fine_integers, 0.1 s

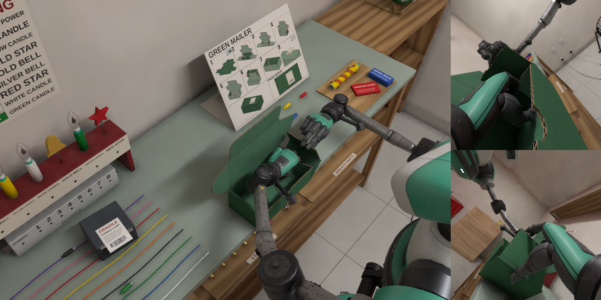R 452 -295 109, 18 85 -49, -4 51 86, 96, tips 15 -12 123, 24 106 124, 6 106 125, -10 41 66, -22 39 59. L 482 -261 28, 4 -49 -87, 23 85 -47, 30, tips 16 -20 122, 20 -65 128, 2 -66 130, -10 -40 65, -21 -39 60. Base. Camera 221 587 1142, 33 -55 -76, -86 -51 0
45189,-29515,10918,776,25688,14741,9600,1495,-1203,12300,2365,10555,12432,599,10573,12506,-960,4052,6629,-2164,3892,5930,48213,-26099,2826,3183,29269,-7644,3046,1558,-1990,12184,2032,-6474,12782,226,-6598,12987,-1002,-3956,6532,-2143,-3921,5960,0,0,0

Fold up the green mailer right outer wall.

45292,-29505,10854,781,25683,14773,9600,1487,-1031,12407,2359,10563,12471,594,10592,12503,-962,4067,6631,-2146,3891,5930,48269,-26056,2261,3118,29259,-8104,3607,1695,-1102,12304,2044,-6439,12766,282,-5922,12794,-1049,-4062,6656,-2114,-3922,5969,-2,7,1
